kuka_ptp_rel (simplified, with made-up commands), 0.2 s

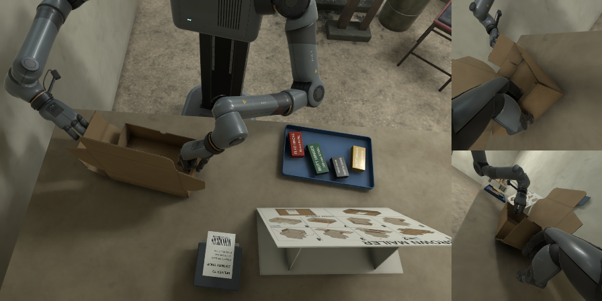R joints 3 68 -3 102 119 -64 -64, 508 -324 62, 13 32 -94, 37 86 34, 31, tips 17 23 123, 26 70 125, 6 71 124, -13 40 66. L joints 25 30 -33 115 50 -74 -41, 533 35 42, 32 3 -95, -5 100 2, 4, tips 16 -34 122, 24 -54 123, 6 -55 122, -14 -43 56. Torso joints 581. Base. Camera 869 169 921, -43 -5 -90, -21 98 5

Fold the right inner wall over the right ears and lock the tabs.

R: PTP_REL {A1 0.54, A2 -2.31, A3 1.16, A4 -1.17, A5 3.02, A6 -2.20, A7 -2.88}
R: GRIP(34.5)
R: SET_index({index_x 0.3, index_y 1.4, index_z 0.1})
L: PTP_REL {A1 0.06, A2 -0.03, A3 -0.02, A4 -0.01, A5 -0.01, A6 -0.04, A7 0.05}
L: GRIP(0.6)
